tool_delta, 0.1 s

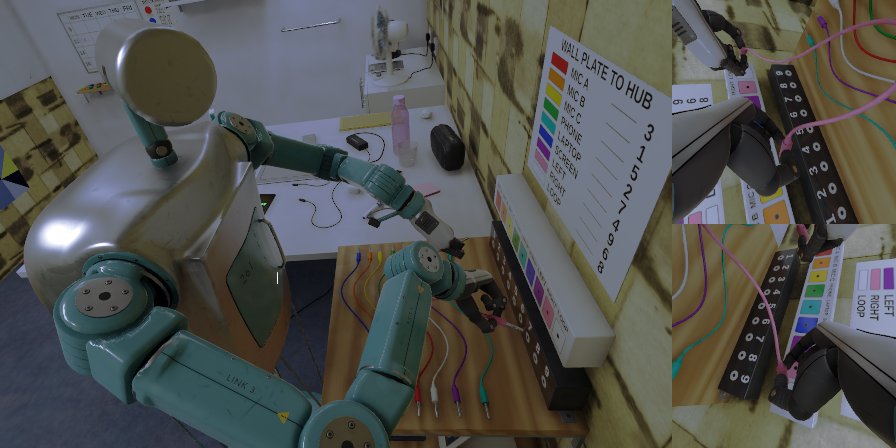R 200 592 435, 49 75 -43, 58 8 81, 2, tips 17 34 106, 18 58 108, 6 45 63. L 178 606 663, 56 75 34, -42 -9 90, 2, tips 18 -35 106, 18 -58 108, 6 -45 63. Base. Camera 778, -9 60 79, 99 15 0

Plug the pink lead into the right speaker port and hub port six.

R495496474488499483498t501509496i501492496m500500500 L523472471518498523498t500492496i501509495m500500500 B500500500
